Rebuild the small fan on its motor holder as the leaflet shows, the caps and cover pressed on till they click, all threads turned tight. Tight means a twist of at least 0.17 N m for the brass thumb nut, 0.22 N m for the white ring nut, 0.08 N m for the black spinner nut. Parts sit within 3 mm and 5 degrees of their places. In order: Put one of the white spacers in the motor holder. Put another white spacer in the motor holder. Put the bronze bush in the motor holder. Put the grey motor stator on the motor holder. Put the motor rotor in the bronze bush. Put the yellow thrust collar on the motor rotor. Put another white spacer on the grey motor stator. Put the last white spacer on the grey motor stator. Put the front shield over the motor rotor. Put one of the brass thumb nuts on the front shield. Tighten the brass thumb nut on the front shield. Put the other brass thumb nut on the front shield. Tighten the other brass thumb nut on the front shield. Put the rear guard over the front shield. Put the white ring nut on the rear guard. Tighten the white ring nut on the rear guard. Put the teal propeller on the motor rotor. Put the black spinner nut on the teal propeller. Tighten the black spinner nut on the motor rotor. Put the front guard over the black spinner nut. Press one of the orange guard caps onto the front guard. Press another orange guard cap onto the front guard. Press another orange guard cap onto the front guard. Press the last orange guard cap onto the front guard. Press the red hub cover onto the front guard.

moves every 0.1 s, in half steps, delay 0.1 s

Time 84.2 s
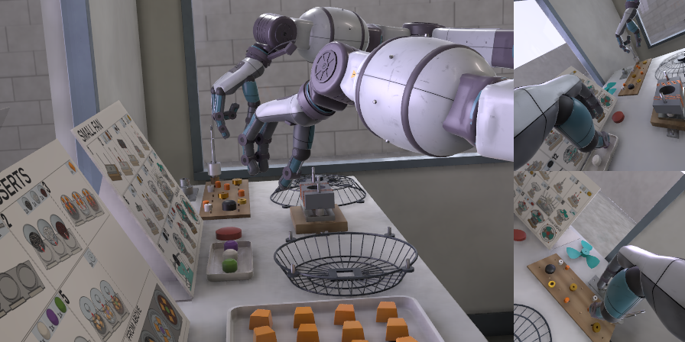C511 R482553653499600501407499464019t521529653i523582655m508555593e608512715 L503558540476594524566534433040t522472653i530412654m506412654e590528410

R444484597500488498500t499503501m500500501
R445484593500488498500t500505499i500495499
R454488577500490500500t501514497i502485496m500500496
R465490557t500501500i500501500m500501500
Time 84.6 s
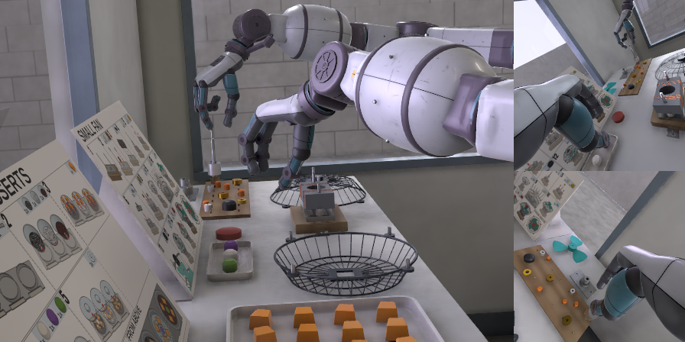C511 R470550673500600500410500456013t521534653i523580655m509554593e602512711 L503558540476594524566534433040t522472653i530412654m506412654e589528410

R483494531502498500500m500500501
R494496511
hold
hold
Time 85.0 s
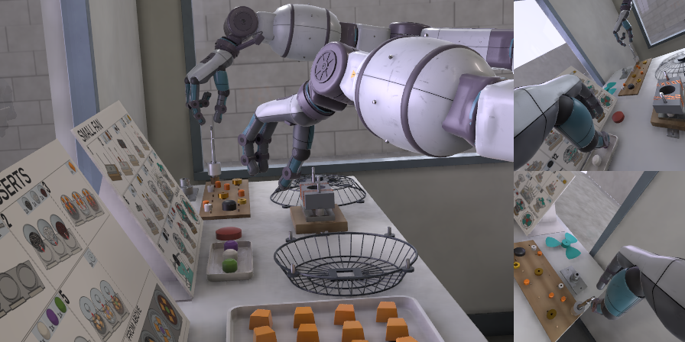C511 R466548680501600500411500454012t521535653i523580655m509554593e597512708 L503558540476594524566534433040t522472653i530412654m506412654e589528410

hold
R502520500
R504536499
R502544502e511512506
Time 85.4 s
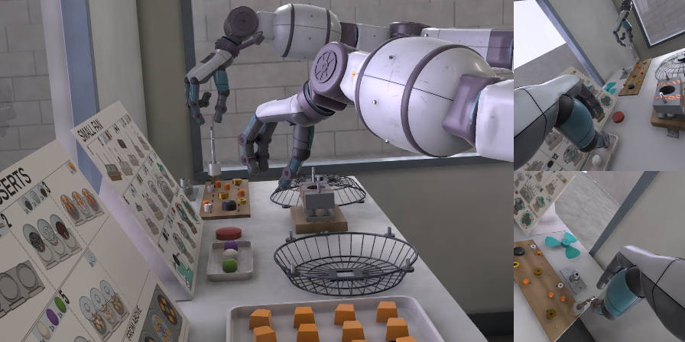C511 R466550680500600500411501454012t521535653i523581655m509554593e598514709 L503558540476594524566534433040t522472653i530412654m506412654e590528410

R500534500
R500530500
R502530500
R500530502
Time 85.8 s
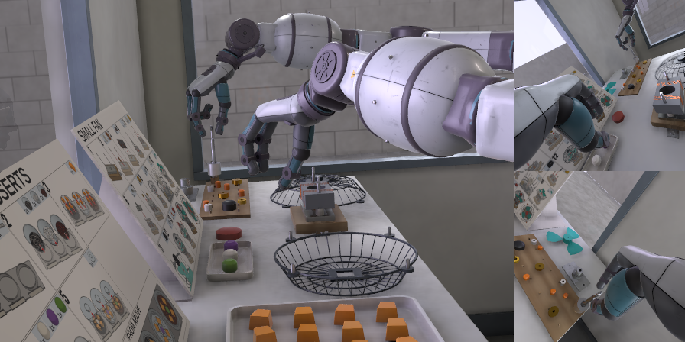C511 R466557680500600500411500454012t521535653i523581655m509554593e599516709 L503558540476594524566534433040t522472653i530412654m506412654e589528410

R500530500
R500530498
R500528500
R500518500
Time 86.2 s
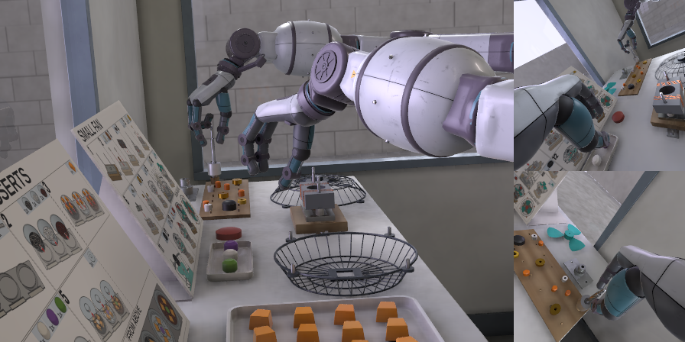C511 R466563680500600500411500454012t521535653i523581655m509554593e599518710 L503558540476594524566534433040t522472653i530412654m506412654e589528410

hold
hold
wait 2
R502500498
hold
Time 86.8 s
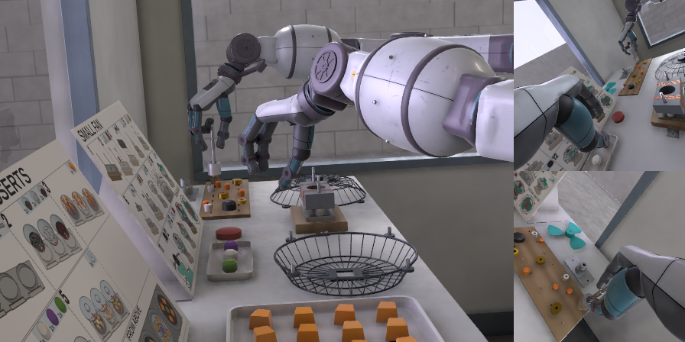C511 R466565680500600500411500454012t521535653i523581655m509554593e599519710 L503558540476594524566534433040t522472653i530412654m506412654e589528410

hold
hold
Rt500504500i500497500
Rt500506500i500496500
Ri500496500
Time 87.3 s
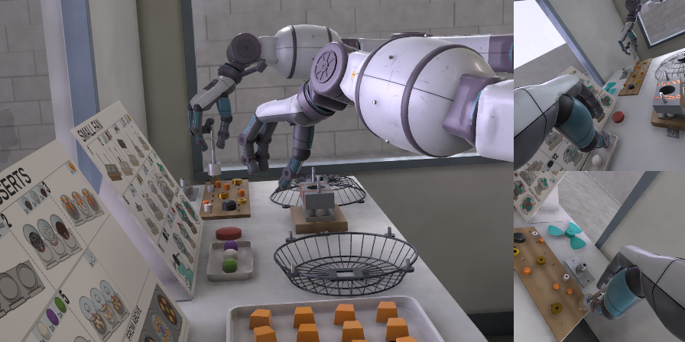C511 R466565680500600500411500454010t521537653i523579655m509554593e599519710 L503558540476594524566534433040t522472653i530412654m506412654e589528410

Rt500505500i500495500
Rt500504500i500496500
Rt500504500i501495500
Rt500504500i501495500
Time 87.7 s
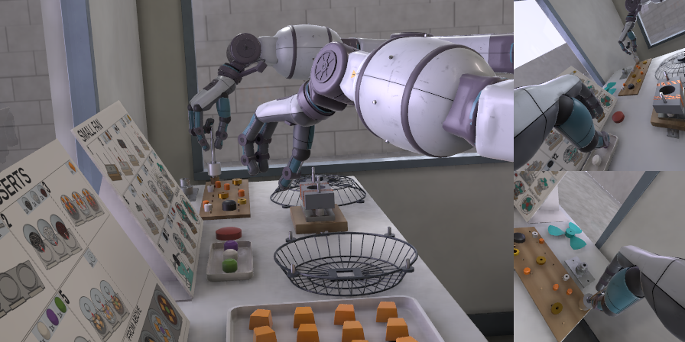C511 R466565680500600500411500454001t521543653i524574655m509554593e599519710 L503558540476594524566534433040t522472653i530412654m506412654e589528410

Rt500504500i501495500
Rt500503499i500497499
Rt501508497i501492497m500500497
Rt501514495i502487495m500499496
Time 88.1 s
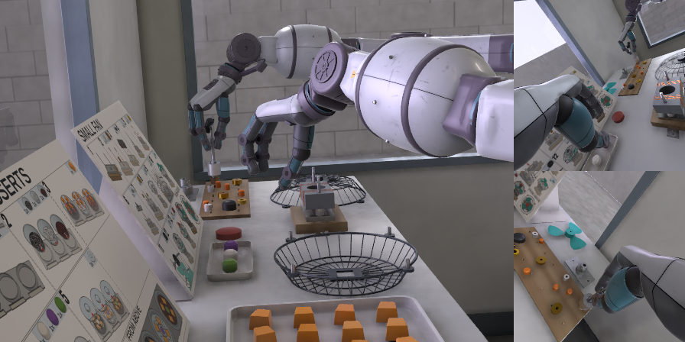C511 R466565680500600500411500454000t521545654i524571655m509554593e599519710 L503558540476594524566534433040t522472653i530412654m506412654e589528410

Rt501515495i502486495m500499496
R500496500m500500496
R500488500t502514495i502486495m500500496
R500484500m500500496
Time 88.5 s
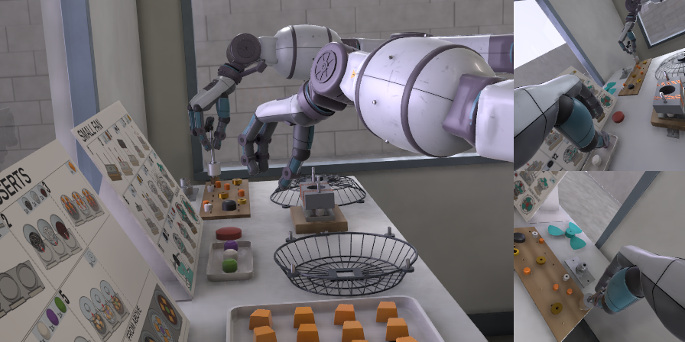C511 R466565680500600500411500454000t521546653i524571655m509554588e599519710 L503558540476594524566534433040t522472653i530412654m506412654e589528410

Rm500500496
hold
R500496500m500500496
hold
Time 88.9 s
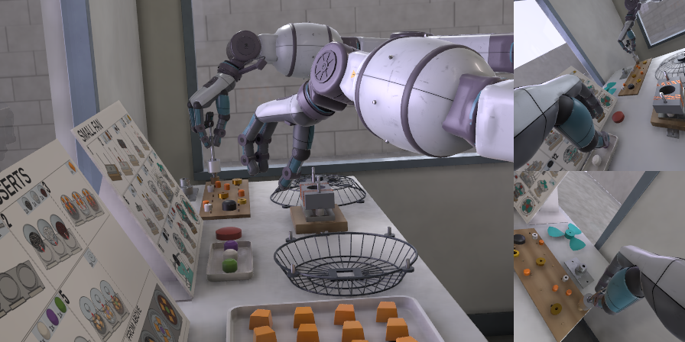C511 R466563680500600500411500454000t521546653i524571655m509554583e599518710 L503558540476594524566534433040t522472653i530412654m506412654e589528410

hold
Rm500501498
R502482498e500486500
R503454495
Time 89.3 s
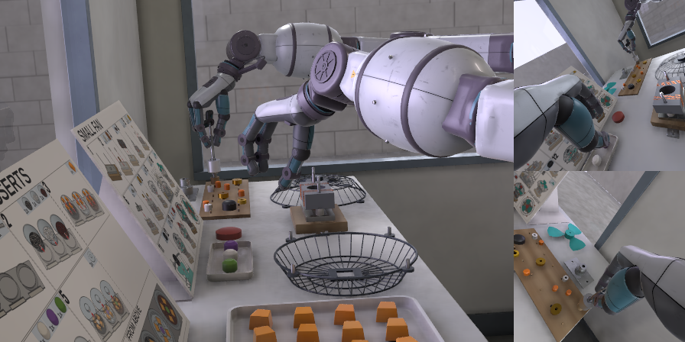C511 R466563680501600500411501454000t521546653i524571655m509555579e599517710 L503558541476594524566534433040t522472653i530412654m506412654e590528410

R514436475
R531442444
R547456419
R555468409e529484517
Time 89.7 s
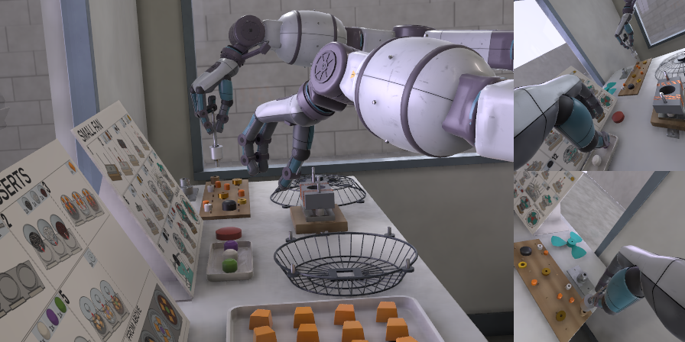C511 R472552671500600500411500454000t521546652i524571655m509555579e602514711 L503558540476594524566534433040t522472653i530412654m506412654e590528410

R557472407500500500500e527482516
R556472403e520482511
R557474405e518488509
R554472403498500500500e509490505
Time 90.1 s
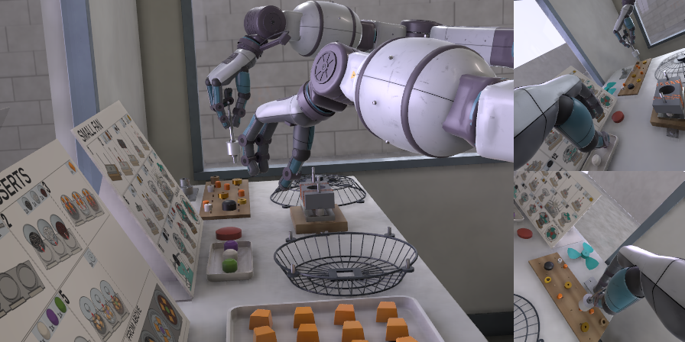C511 R482548654500600501411500454000t521546652i524571655m509555579e606511714 L503558540476594524566534433040t522472653i530412654m506412654e589528410

R557474405e509490505
R557474405e504486501
R555470405t504514496m500501499e495486497
R556472403e491484493
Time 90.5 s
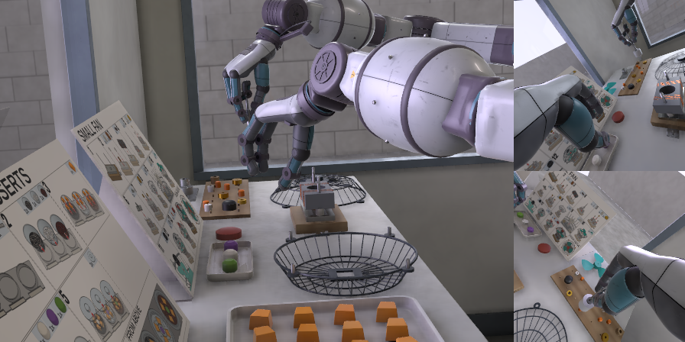C511 R495542633499600500411499454000t521546653i524571655m509555579e607508714 L503558541476594524566534433040t522472653i530412654m506412654e590528410

R557476405e486482490
R554468403498498500500
R557474405
R557474405
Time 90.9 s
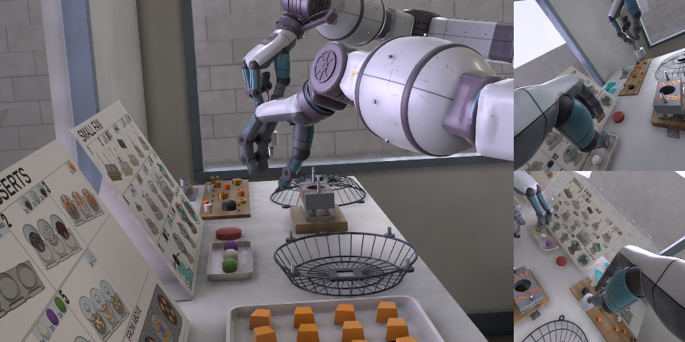C511 R506537614499600500411499454000t522546653i524571655m509556578e604505712 L503558540476594524566534433040t522472653i530412654m506412654e590528410

R554472403500500500500e472474478
R554472403e467470475
R557480405498500500500e467474473
R553494410e464478470
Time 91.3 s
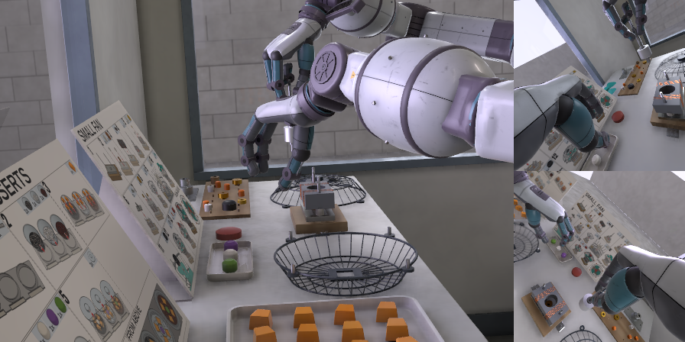C511 R517532595498600500411498454000t522546653i524571655m509556578e598500707 L503558540476594524566534433040t522472653i530412654m506412654e589528410

R546520425
R531546446
R519568468500500500500
R508576486
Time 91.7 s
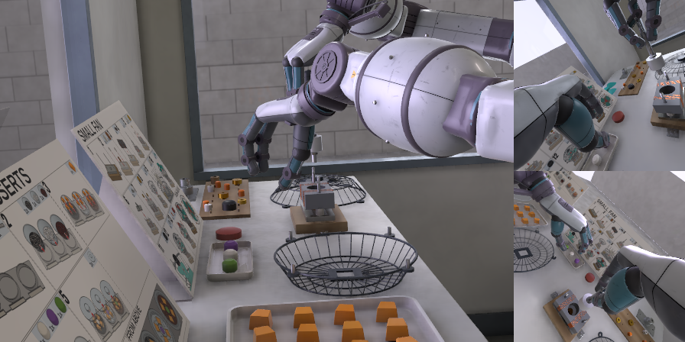C511 R524538584498600500411498454000t522546653i524571655m509556578e593499703 L503558540476594524566534433040t522472653i530412654m506412654e589528410

R504570497e498528502
R500562502
R500542500
R502522500
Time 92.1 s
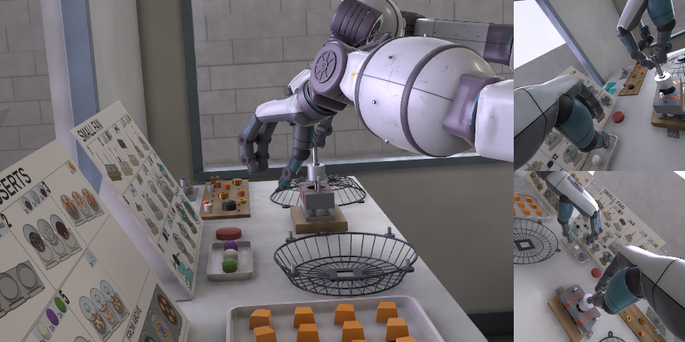C511 R525553583498600500411498454000t522546653i524571655m509556578e592506703 L503558541476594524566534433040t522472653i530412654m506412654e589528410

hold
hold
R502504500498500502500
R502510500499500504500
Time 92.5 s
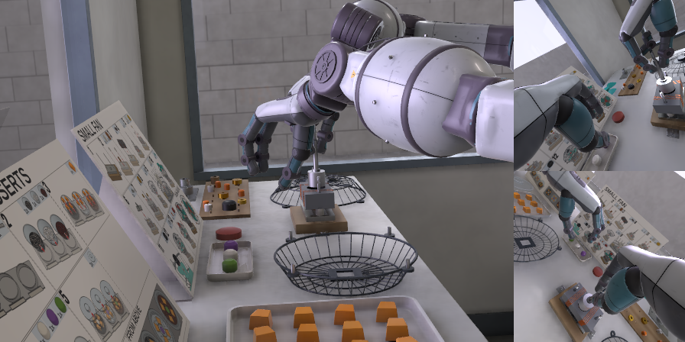C511 R525554583498600499411498454000t522546653i524571655m509556578e592507704 L503558540476594524566534433040t522472653i530412654m506412654e589528410

R500514502499500504500
R498514502
hold
R500502500
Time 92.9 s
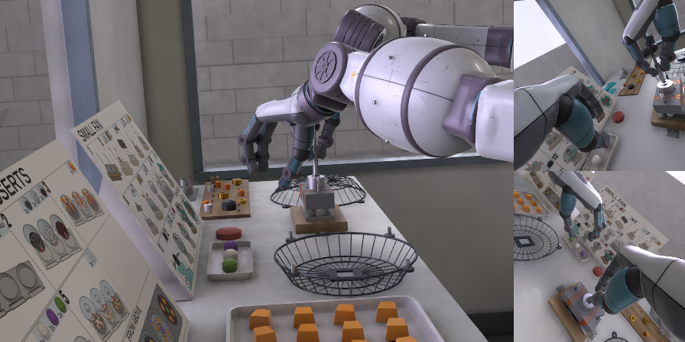C511 R525557583496600499411496454000t522546653i524571655m509556578e593509704 L503558540476594524566534433040t522472653i530412654m506412654e589528410

hold
R502498500
hold
hold
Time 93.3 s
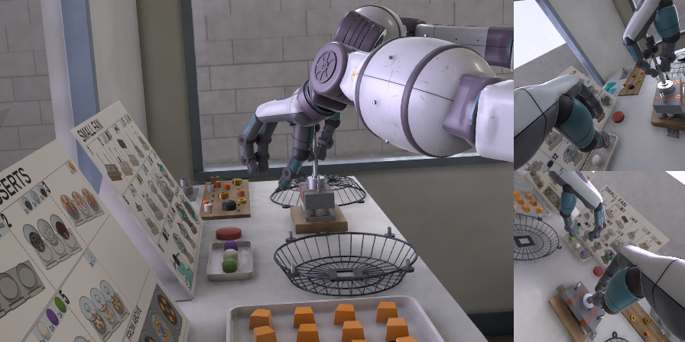C511 R525557583496600499411496454000t522546653i524571655m509556578e593509704 L503558540476594524566534433040t522472653i530412654m506412654e589528410

R500500500
R500504500500500498500
R500506500
R500506500
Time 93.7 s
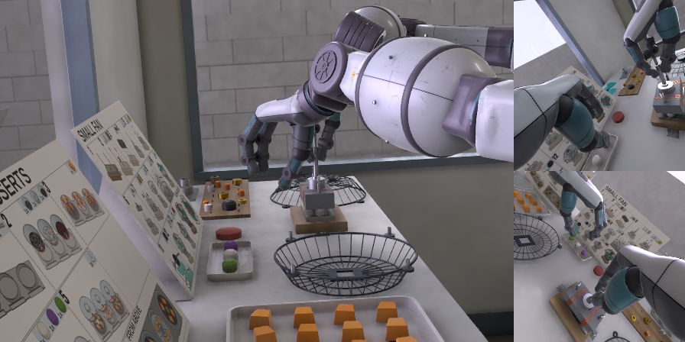C511 R525558583497600499411496454000t522546653i524571655m509556578e593509704 L503558540476594524566534433040t522472653i530412654m506412654e589528410

hold
R500500500
hold
hold
R500506500
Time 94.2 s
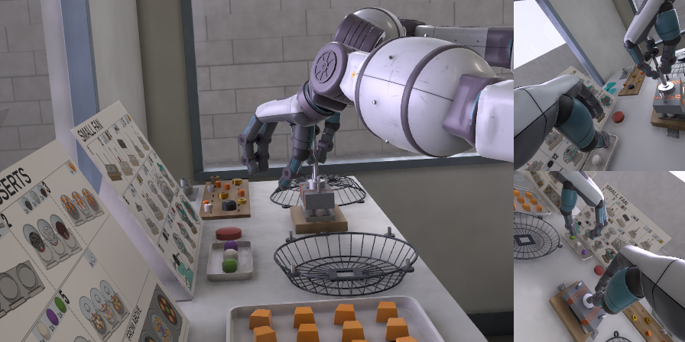C511 R525558583497600499411496454000t522546653i524571655m509556578e593510704 L503558540476594524566534433040t522472653i530412654m506412654e589528410

R500514500
R500518500
R500512500
hold
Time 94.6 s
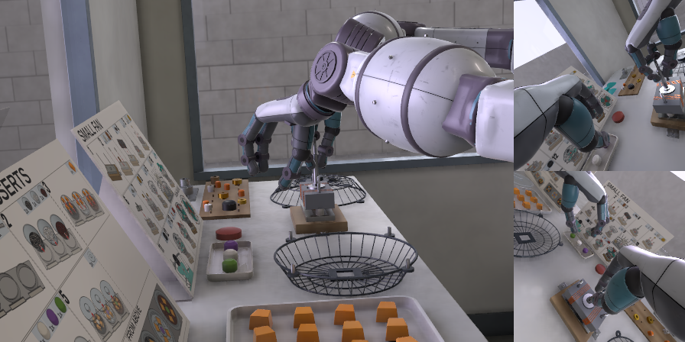C511 R525562583497600499411496454000t522546653i524571655m509556578e592511704 L503558540476594524566534433040t522472653i530412654m506412654e589528410

hold
hold
R500500500t501507498i501493498
Rt501500500i500499500
Rt500499500i500501500
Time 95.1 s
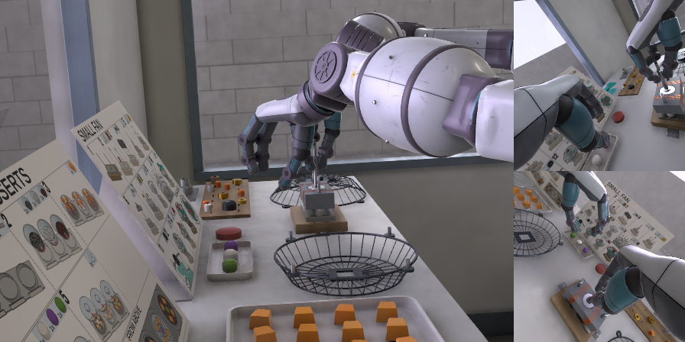C511 R525562583497600498411496454000t521545653i524572655m509556578e592512704 L503558540476594524566534433040t522472653i530412654m506412654e589528410

hold
Rt500499500i500501500
hold
Rt500495500i499505500m500500501
Rt500491500i499509500m500500502
Rm500498509
Rm500499506
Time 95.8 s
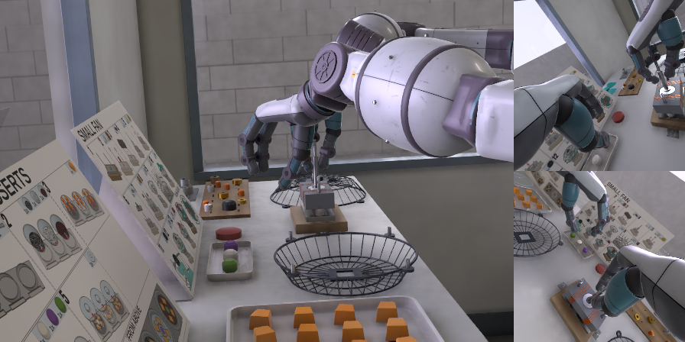C511 R525562583497600498411496454007t521539653i523577655m509556579e593512704 L503558540476594524566534433040t522472653i530412654m506412654e589528410

Ri500501500m500499508
Rm500500506
Rm500500506
hold
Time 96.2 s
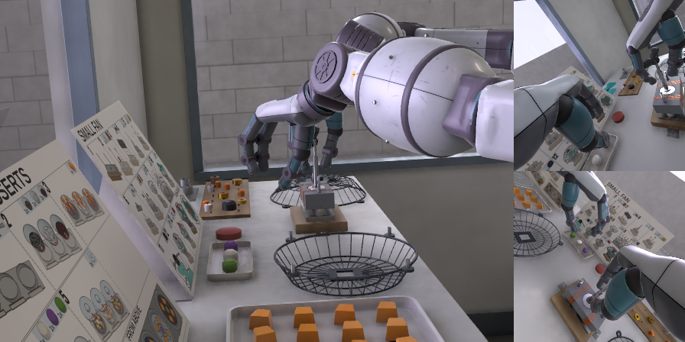C511 R525562583497600498411496454013t521535653i523582655m509554590e593512704 L503558540476594524566534433040t522472653i530412654m506412654e589528410

Rm500500502
hold
hold
R500478500e502482502
R500454500e502470500
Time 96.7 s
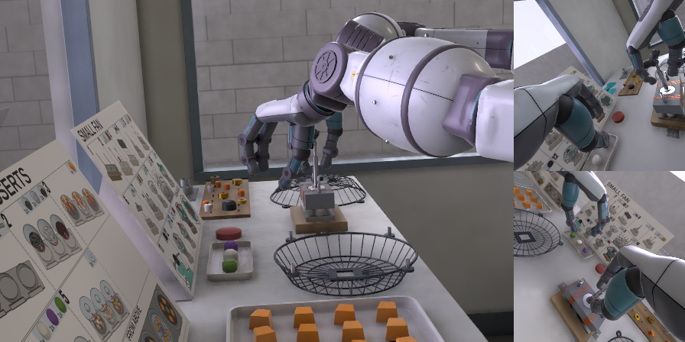C511 R525561583497600498411496454013t521535653i523582655m509554593e593511704 L503558540476594524566534433040t522472653i530412654m506412654e589528410

R500432500
R502430500
R500436500
R498452500
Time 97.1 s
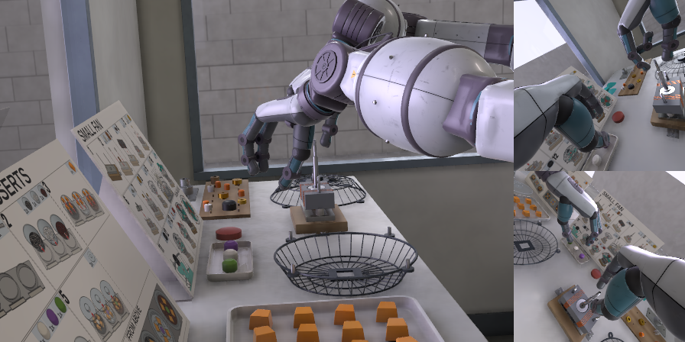C511 R525549583496600498411496454013t521535653i523582655m509554593e593506704 L503558540476594524566534433040t522472653i530412654m506412654e589528410

R498474500
hold
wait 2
Rt500499500i499502500
Rt500489502i499514502
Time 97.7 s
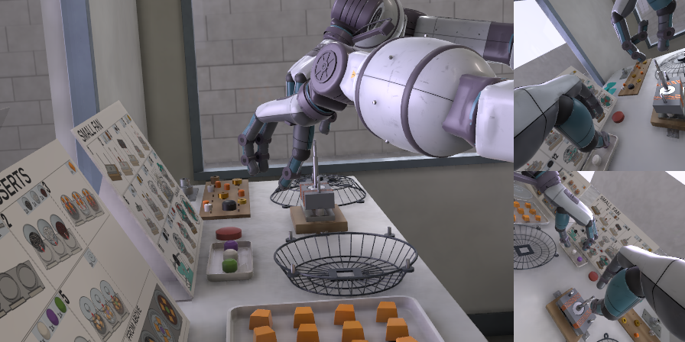C511 R525544583497600499411496454013t521534653i523582655m509554593e593503704 L503558540476594524566534433040t522472653i530412654m506412654e589528410

Rt500472503i498531502
Rt500463500i499537499
Rt501464496i500532495
Rt500477496
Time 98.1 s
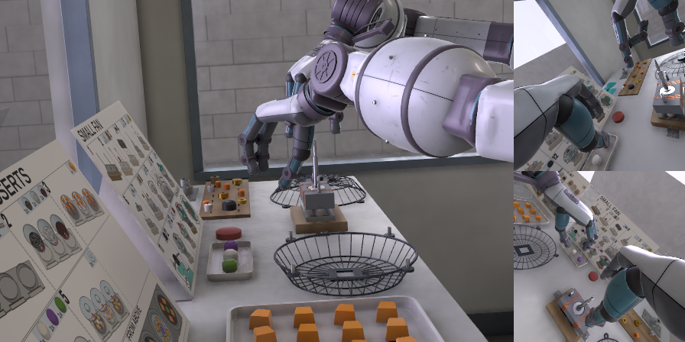C511 R525544583497600499411496454069t521498654i521621655m509554593e593503704 L503558540476594524566534433040t522472653i530412654m506412654e589528410

hold
hold
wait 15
R492496510500502500500t500507502i499491502
R479498522500504500500t500510502i499488502e507496503
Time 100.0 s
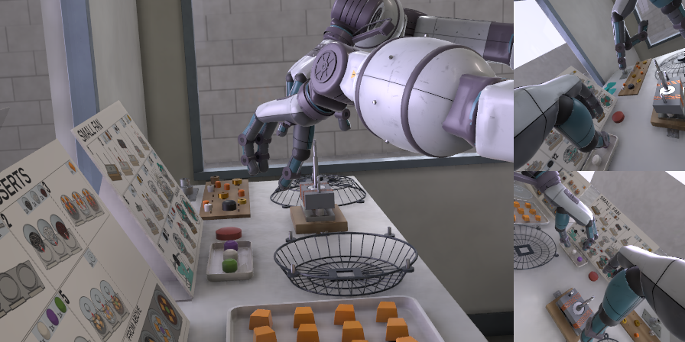C511 R525544583497600499411496454085t521486652i522629653m509554593e593503704 L503558540476594524566534433040t522472653i530412654m506412654e589528410

R462518541500508500500t500513501i500486501e514504510
R449544556500512498500t500511500i500489500
R440562565500514498500t500509500i500490500
R438562565500514500500t500509500i500490499
